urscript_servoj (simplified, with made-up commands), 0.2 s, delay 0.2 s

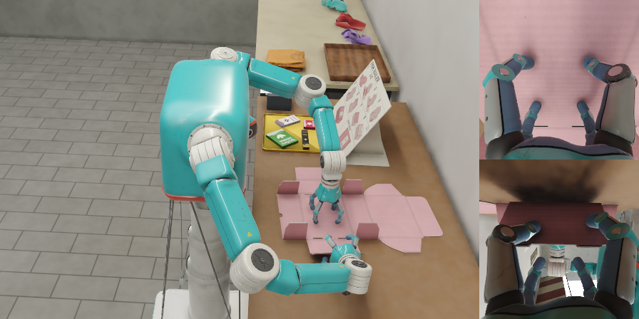R joints 24 64 -41 87 -41 66 35, 400 -280 84, -3 92 -40, -73 26 64, 67, tips 0 -41 123, 53 0 122, 0 39 123, -39 0 123. L joints 83 8 -94 75 -95 68 131, 397 -46 15, -1 -1 -100, 68 73 -1, 84, tips 0 49 123, 50 0 123, 0 -49 123, -49 0 123. Torso joints 467. Base. Camera 91 -1432 1174, 1 83 -56, 100 1 2
right: servoj([0.4225, 1.1248, -0.7148, 1.5134, -0.7134, 1.1604, 0.6126])
right: rq_move(120)
right: set_thumb([0.000, -0.041, 0.123])
right: set_index([0.053, 0.000, 0.122])
right: set_middle([0.000, 0.039, 0.123])
right: set_ring([-0.039, 0.000, 0.123])
left: servoj([1.4400, 0.1482, -1.6350, 1.3086, -1.6630, 1.1880, 2.2827])
left: rq_move(85)
left: set_thumb([0.000, 0.049, 0.123])
left: set_index([0.050, 0.000, 0.123])
left: set_middle([0.000, -0.049, 0.123])
left: set_ring([-0.049, 0.000, 0.123])
set_torso([0.467])
set_base([0.000, 0.000, 0.0000])

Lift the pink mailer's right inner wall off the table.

right: servoj([0.4798, 1.1888, -0.7473, 1.6462, -0.7828, 1.0732, 0.7570])
right: rq_move(242)
right: set_thumb([0.000, -0.025, 0.118])
right: set_index([0.019, 0.000, 0.114])
right: set_middle([0.000, 0.019, 0.114])
right: set_ring([-0.019, 0.000, 0.114])
left: servoj([1.4137, 0.1375, -1.6496, 1.2858, -1.6775, 1.1599, 2.2739])
left: set_index([0.037, 0.000, 0.124])
left: set_ring([-0.056, 0.000, 0.124])
set_base([0.000, 0.000, -0.0002])
